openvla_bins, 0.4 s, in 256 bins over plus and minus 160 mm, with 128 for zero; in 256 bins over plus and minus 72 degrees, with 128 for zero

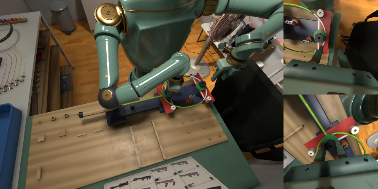R 136 -15 700, -3 49 87, 3 -87 49, 32. L 381 -81 680, -3 49 87, 98 -14 11, 47. Base. Camera 733, 3 -49 -87

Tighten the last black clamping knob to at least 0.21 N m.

128 128 128 128 125 123 107 128 128 128 128 128 128 109 128 128 128
